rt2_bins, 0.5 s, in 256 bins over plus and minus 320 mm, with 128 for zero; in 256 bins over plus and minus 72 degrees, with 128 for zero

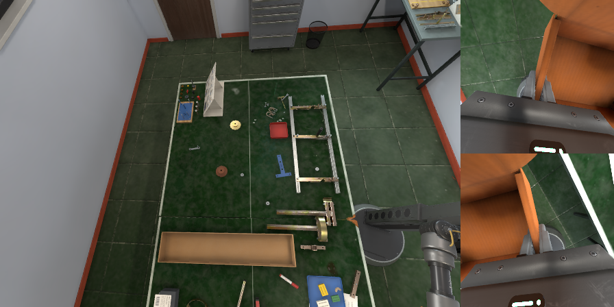R 474 -74 163, 21 -1 -98, -4 -100 0, 9. L 482 136 163, 20 0 -98, -4 -100 0, 9. Base. Camera 367 -1103 1584, -31 -22 -93, -34 93 -10

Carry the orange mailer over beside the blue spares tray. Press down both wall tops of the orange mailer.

0 128 128 128 128 128 128 242 128 128 128 128 128 128 255 133 127 102
